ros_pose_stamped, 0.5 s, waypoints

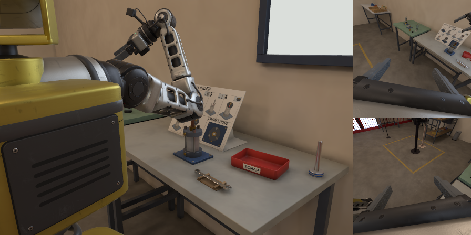R 332 -432 440, 69 47 -55, 66 -72 22, 110. L 410 121 463, 46 -76 -47, -88 -46 -12, 110. Base. Camera -389 139 473, 61 -75 -26, -78 -62 -2
right_pose: {position: {x: 0.3317, y: -0.4319, z: 0.4396}, orientation: {x: -0.802, y: -0.365, z: -0.466, w: 0.078}}
right_gripper: {position: 0.1100}
left_pose: {position: {x: 0.4097, y: 0.1207, z: 0.4628}, orientation: {x: 0.715, y: -0.471, z: 0.466, w: 0.224}}
left_gripper: {position: 0.1100}
base: {forward: 0.0000, left: 0.0000, turn_left: 0.000}

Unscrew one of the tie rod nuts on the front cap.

right_pose: {position: {x: 0.3326, y: -0.4307, z: 0.4395}, orientation: {x: -0.802, y: -0.365, z: -0.466, w: 0.078}}
left_pose: {position: {x: 0.4087, y: 0.1227, z: 0.4632}, orientation: {x: 0.715, y: -0.470, z: 0.466, w: 0.224}}
base: {forward: 0.0344, left: -0.0013, turn_left: -0.058}
